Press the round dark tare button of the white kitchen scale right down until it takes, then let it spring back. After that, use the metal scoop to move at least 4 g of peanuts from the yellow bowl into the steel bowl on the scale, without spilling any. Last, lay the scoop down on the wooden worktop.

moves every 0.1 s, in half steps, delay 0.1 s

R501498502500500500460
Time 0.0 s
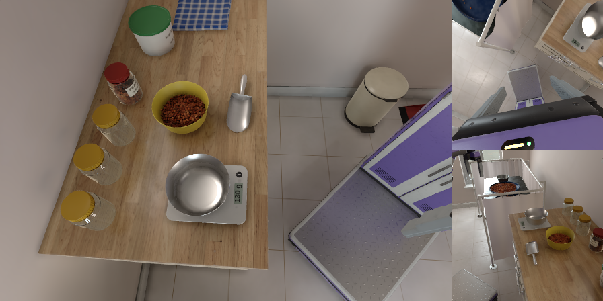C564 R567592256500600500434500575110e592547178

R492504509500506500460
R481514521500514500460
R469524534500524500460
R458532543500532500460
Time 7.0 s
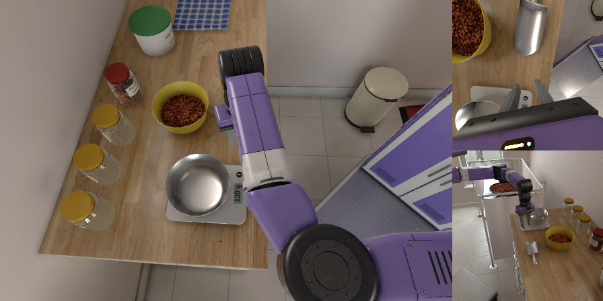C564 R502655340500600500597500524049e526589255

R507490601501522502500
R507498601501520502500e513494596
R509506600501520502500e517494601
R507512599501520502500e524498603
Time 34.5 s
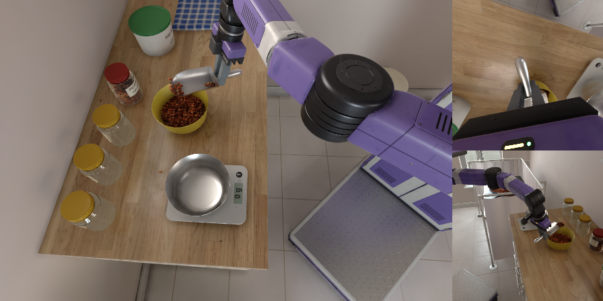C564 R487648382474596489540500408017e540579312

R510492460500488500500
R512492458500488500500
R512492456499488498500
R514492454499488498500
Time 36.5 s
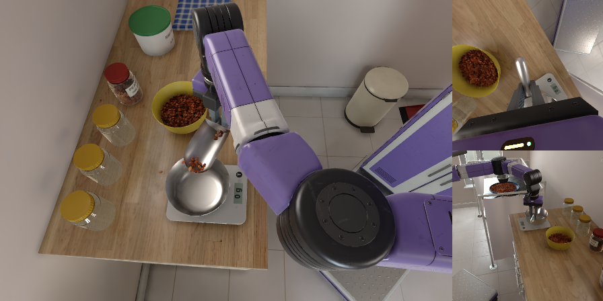C564 R489640341498600498590501456017e526577263

R489474493532492486500
R491474492532492486500
R490476488532490486500
R487478485534490487500
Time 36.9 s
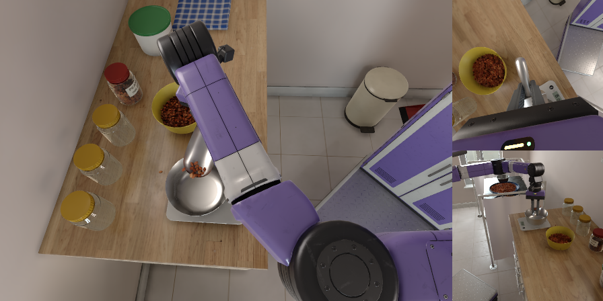C564 R487636339508598520593501462017e526581254

R487480482535492489500
R488480479533492490500
R486482478532492489500e516538445
R487486475533492490500
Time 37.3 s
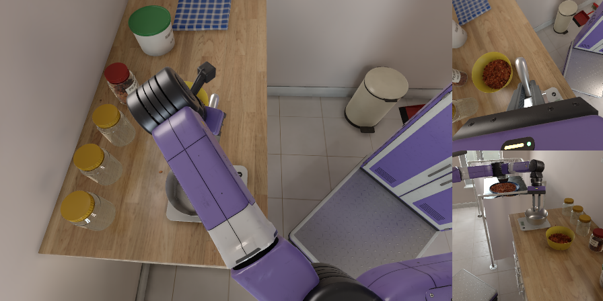C564 R483632335514587548595501470017e528592238

R487490475533492490500
R485494473533490490500
R484502472533488493500
R485510470533486496500
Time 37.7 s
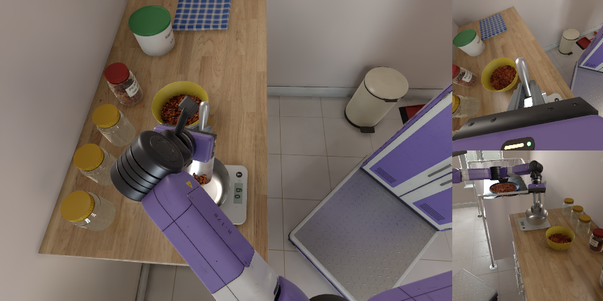C564 R480630330516573567597501476017e532601231

R488514471533484498500
R490518469534484500500
R496514467534486500500e550578463
R502506465535490502500e549572471
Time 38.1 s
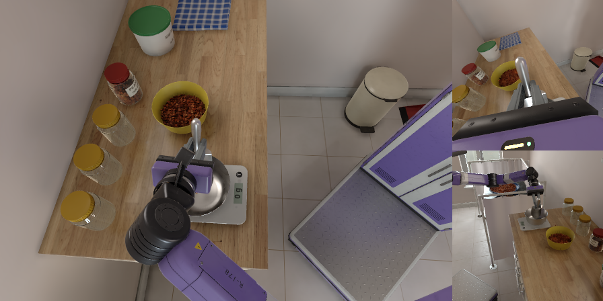C564 R477634323509553584599504488017e541618221

R503500463537494503500
R506498464537498503500
R507498462535498504500
R507498462535498504500
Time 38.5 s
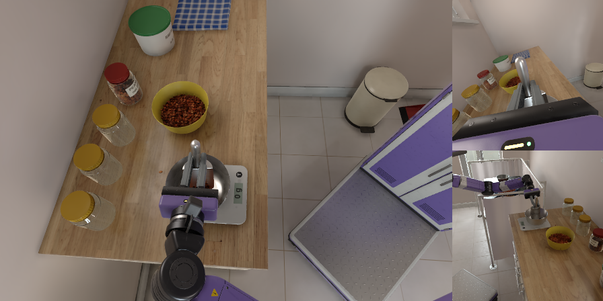C564 R477635315503528596600508495017e552634217

R506498466532498504500
R505498472527498504500
R491498484516500491500
R473496496506500476500
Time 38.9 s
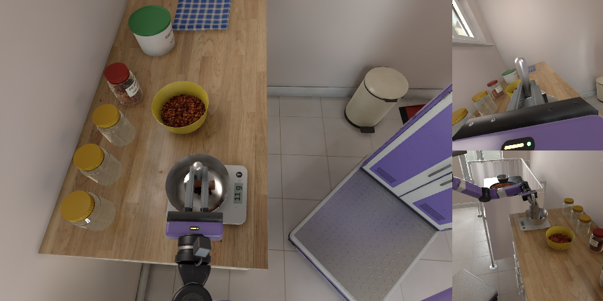C564 R478635308500505600599512499017e560645220

R463496503501500470500
R460498502500498469500
R460502502498498467500
R462502501498498470500e466466513
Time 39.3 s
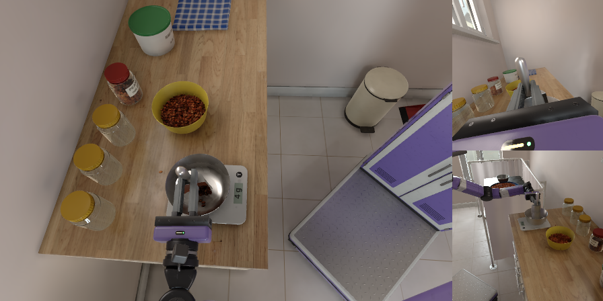C564 R471635307501501600600491499017e553641223

R478494495504498483500e484482506
R498482488513496497500e506510500
R513474481522494508500e529534497
R518468472529490512500
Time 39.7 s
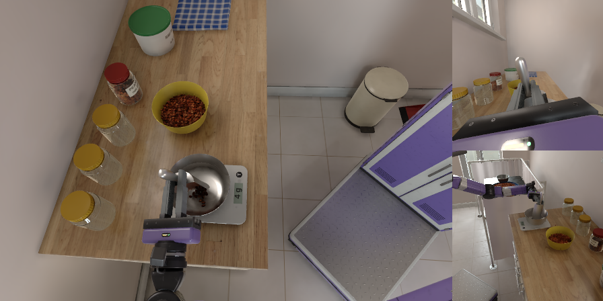C564 R466634306500497600597478500017e550637224

R520470468533488514500
R521476466531486515500
R524482467531484515500
R525486468531484515500
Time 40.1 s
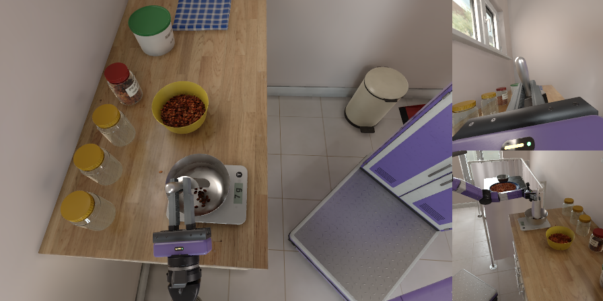C564 R470629298491472596599489506017e563652226

R525490471531486515500
R524492472531486515500
R522496476527486514500
R519498482522490510500
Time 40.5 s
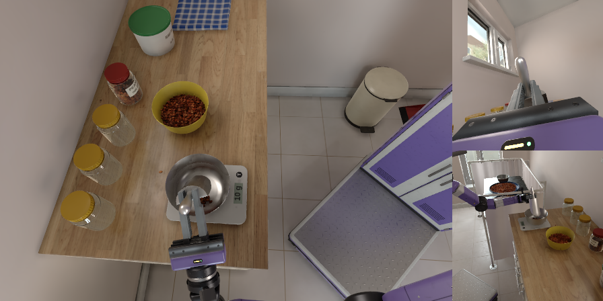C564 R475627292485452587599497515017e570660231

R512498490514494507500e512510508
Re504502499
hold
hold
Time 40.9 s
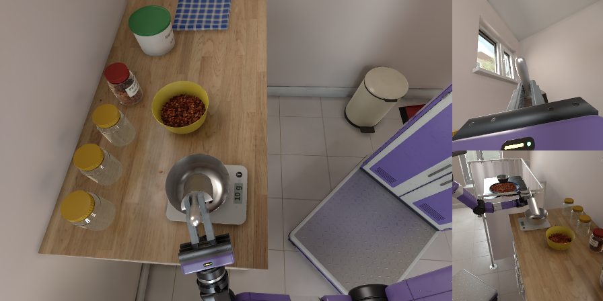C564 R477627290483442580598500521017e574663233

hold
hold
R501486510490500498500
R498474520481500496500
R495466528472502495500
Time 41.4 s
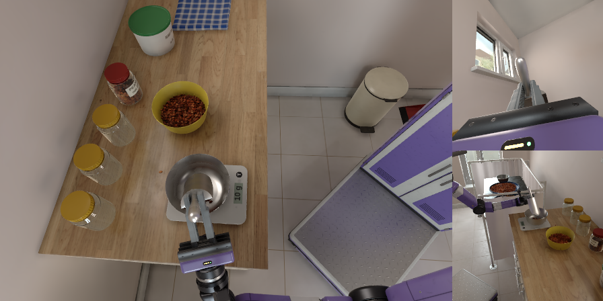C564 R477625292482449584598500520017e574663232

R493464535466502494500
R493464538462500493500
R495468541462502493500
R494472542464502494500e466448453
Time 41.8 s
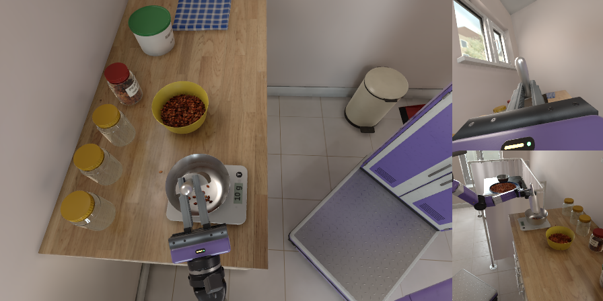C564 R475618300482474595598500519017e569655223

R494476542464502494500
R494480542462502493500
R495484544462502493500
R496488545462502495500
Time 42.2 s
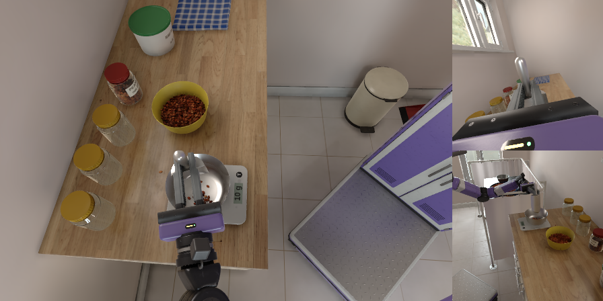C564 R473614308483499599599500517017e562645216

R496492545463502497500
R496496545462502495500
R498500544462502495500e448408494
R499504543463502497500e452408502
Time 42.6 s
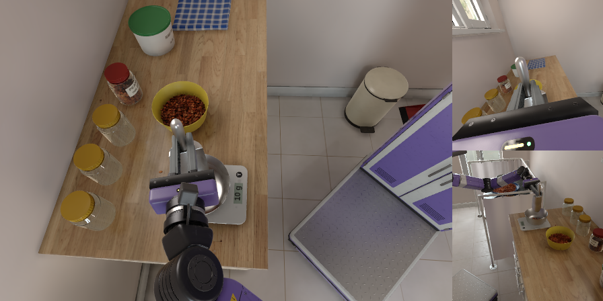C564 R472614318485528595599501515017e551628212

R501508541462502498500
R502510540462504498500
R504512539463504500500
R504516539463502500500
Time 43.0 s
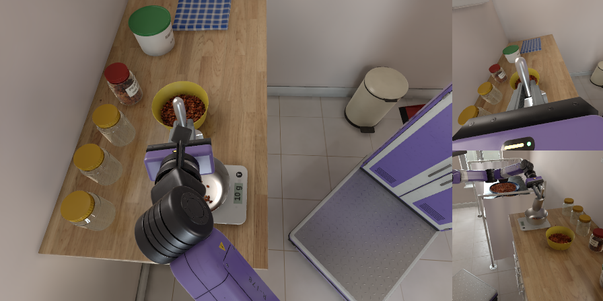C564 R472617328489557582599503511017e538605217

R504520536462502501500
R506522532462502501500
R507524530462502501500
R508528528463504503500
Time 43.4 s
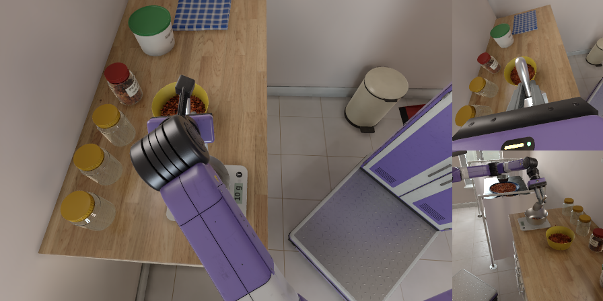C564 R473622335490575565599506509017e533593225

R508530525461504504500
R508532522461504504500e483448570
R510532521463504505500e485452573
R509534516463502505500
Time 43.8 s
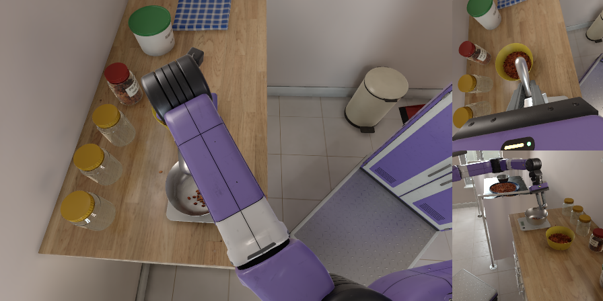C564 R474630340490591541599510503017e528582240

R509536514463502505500
R511538509463504505500
R511538507462504508500
R510540502462504508500
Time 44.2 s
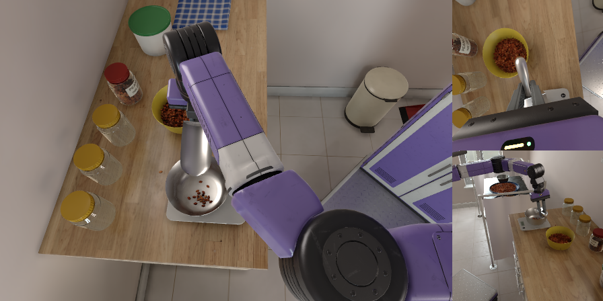C564 R476639343487598514599514497017e526576256

R507538499464504507500
R506530498471502506500
R506520498478502505500e506494542
hold
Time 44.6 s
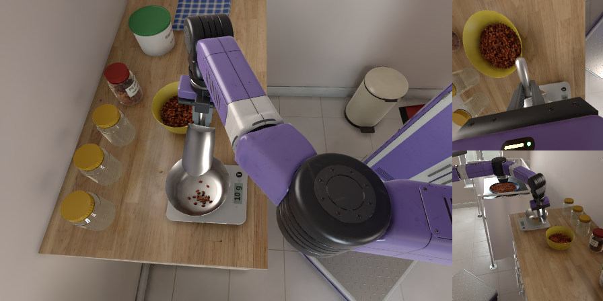C564 R477647343482598491598517491017e526576271

R503498500497500503500
hold
hold
R514494520500498494500
